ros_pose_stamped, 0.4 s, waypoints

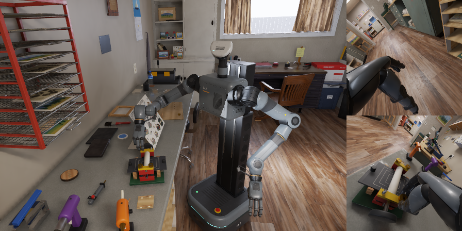R 594 -110 871, 0 0 -100, 66 75 0, 16, tips 16 29 123, 25 62 125, 6 61 124, -14 43 56. L 241 435 634, 0 0 -100, -71 -70 0, 96, tips 17 13 122, 29 -106 123, 6 -107 125, -18 -107 121. Base. Camera 1056 925 1568, -51 -76 -41, -82 57 -4
right_pose: {position: {x: 0.5936, y: -0.1098, z: 0.8707}, orientation: {x: -0.350, y: -0.937, z: 0.000, w: 0.002}}
right_gripper: {position: 0.0164}
right_thumb: {thumb_x: 0.0161, thumb_y: 0.0287, thumb_z: 0.1234}
right_index: {index_x: 0.0249, index_y: 0.0621, index_z: 0.1253}
right_middle: {middle_x: 0.0056, middle_y: 0.0611, middle_z: 0.1244}
right_ring: {ring_x: -0.0136, ring_y: 0.0430, ring_z: 0.0561}
left_pose: {position: {x: 0.2408, y: 0.4352, z: 0.6341}, orientation: {x: 0.923, y: -0.385, z: 0.000, w: 0.002}}
left_gripper: {position: 0.0960}
left_thumb: {thumb_x: 0.0169, thumb_y: 0.0127, thumb_z: 0.1219}
left_index: {index_x: 0.0291, index_y: -0.1060, index_z: 0.1235}
left_middle: {middle_x: 0.0056, middle_y: -0.1069, middle_z: 0.1246}
left_ring: {ring_x: -0.0180, ring_y: -0.1070, ring_z: 0.1210}
base: {forward: 0.0000, left: 0.0000, turn_left: 0.000}

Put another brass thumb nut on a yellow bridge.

right_pose: {position: {x: 0.5939, y: -0.1097, z: 0.8691}, orientation: {x: -0.351, y: -0.936, z: 0.000, w: 0.001}}
right_gripper: {position: 0.0187}
right_thumb: {thumb_x: 0.0160, thumb_y: 0.0276, thumb_z: 0.1235}
right_index: {index_x: 0.0249, index_y: 0.0635, index_z: 0.1253}
right_middle: {middle_x: 0.0056, middle_y: 0.0628, middle_z: 0.1246}
right_ring: {ring_x: -0.0134, ring_y: 0.0426, ring_z: 0.0566}
left_pose: {position: {x: 0.2408, y: 0.4353, z: 0.6341}, orientation: {x: 0.920, y: -0.391, z: 0.000, w: 0.002}}
base: {forward: 0.0000, left: 0.0000, turn_left: -0.001}
